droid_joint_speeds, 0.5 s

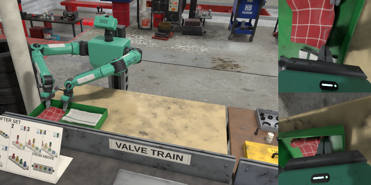R joints 103 42 -115 95 -94 63 143, 677 -243 34, 26 1 -97, -97 -4 -26, 2. L joints 103 3 -116 78 96 -53 -12, 668 -105 36, 27 -20 -94, -96 -9 -25, 3. Torso joints 542. Base. Camera 1923 875 1094, -82 -26 -52, -31 95 1

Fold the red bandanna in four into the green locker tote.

[0.00, 0.00, 0.00, 0.00, 0.00, 0.00, 0.00, 1.00, -0.01, 0.00, 0.00, -0.01, 0.00, 0.00, -0.01, 1.00, 0.000, 0.000, 0.000, 0.000]
